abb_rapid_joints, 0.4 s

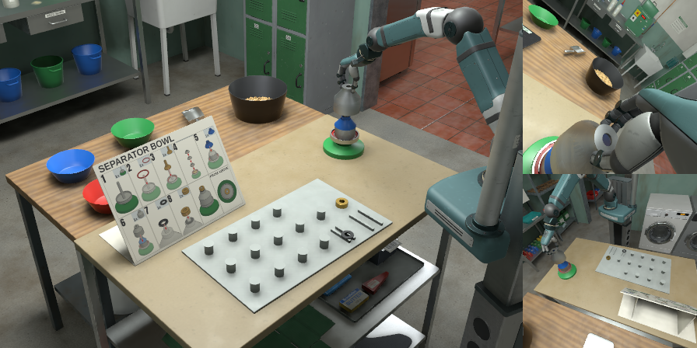R joints -5 38 82 22 -1, 735 72 251, 1 -1 -100, 99 10 1, 35, tips 15 22 124, 25 71 126, 7 73 125. Torso joints 755. Base. Camera -883 1121 1158, 76 -34 -55, -41 -91 0
MoveAbsJ [-4.8,37.9,82.1,22.5,-1.4], vmax, fine, tool0;
g_MoveTo 34.5;
Set_thumb [15.2,22.2,124.1];
Set_index [25.1,70.8,125.7];
Set_middle [6.9,72.6,125.5];
Set_torso [754.6];
Set_base [0.0,0.0,0.0];

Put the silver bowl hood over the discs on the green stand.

MoveAbsJ [-4.9,43.3,84.6,14.5,-1.3], vmax, fine, tool0;
g_MoveTo 19.6;
Set_thumb [19.0,56.7,111.2];
Set_index [22.0,51.8,120.4];
Set_middle [6.0,54.3,118.9];
Set_base [0.1,0.0,0.0];
